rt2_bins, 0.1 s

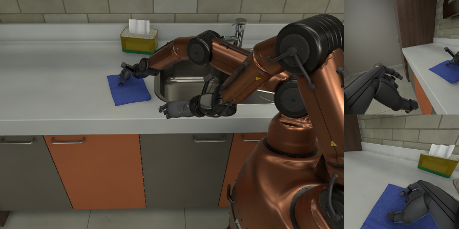R 614 -631 913, 67 6 -74, 10 -100 1, 30, tips 13 10 105, 12 67 105, 5 36 62, -8 34 55. L 387 -255 1051, 22 -63 -74, -97 -22 -9, 40, tips 12 -3 105, 13 -75 105, 6 -36 62, -9 -34 55. Camera 409 463 1665, -3 -75 -66, -100 3 1

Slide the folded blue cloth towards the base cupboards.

0 131 125 128 128 128 128 163 128 129 128 128 128 128 128 128 128 128 128 128 128 128 128 128 128 128 130 128 128 128 128 128 128 128 128 128 128 128 128
